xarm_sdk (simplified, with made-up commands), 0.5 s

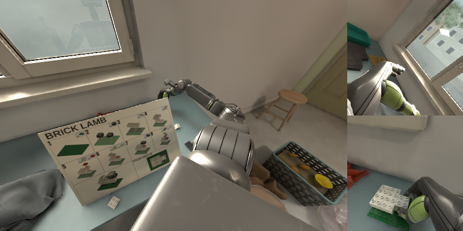R 460 -548 802, 27 47 -84, 87 -50 0, 13, tips 16 29 124, 15 68 125, 7 45 63, -10 43 56, -22 42 51. L 510 202 1087, 62 -77 -12, -78 -62 -2, 96, tips 15 12 123, 21 -106 124, 4 -106 125, -13 -107 122, -28 -104 102. Head -59 44. Camera 63 -72 1281, 37 -61 -70, -86 -52 0
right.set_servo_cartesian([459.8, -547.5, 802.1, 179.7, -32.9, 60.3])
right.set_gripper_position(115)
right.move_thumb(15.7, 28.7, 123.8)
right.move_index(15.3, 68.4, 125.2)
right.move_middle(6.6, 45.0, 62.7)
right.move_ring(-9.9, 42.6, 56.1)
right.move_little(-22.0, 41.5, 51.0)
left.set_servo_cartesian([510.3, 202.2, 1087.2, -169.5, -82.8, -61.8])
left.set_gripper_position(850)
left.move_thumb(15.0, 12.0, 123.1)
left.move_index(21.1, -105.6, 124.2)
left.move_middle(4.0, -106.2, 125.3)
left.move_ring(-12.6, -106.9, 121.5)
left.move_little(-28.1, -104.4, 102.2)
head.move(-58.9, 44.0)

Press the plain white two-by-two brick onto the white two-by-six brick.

right.set_servo_cartesian([459.5, -547.3, 801.1, 179.9, -32.8, 60.2])
right.set_gripper_position(570)
right.move_thumb(14.0, -8.7, 124.3)
right.move_index(14.9, 102.4, 124.9)
right.move_middle(6.6, 44.2, 71.6)
right.move_ring(-10.3, 40.9, 62.9)
right.move_little(-21.7, 39.6, 55.3)
left.set_servo_cartesian([510.0, 202.5, 1087.4, -169.8, -82.8, -61.5])
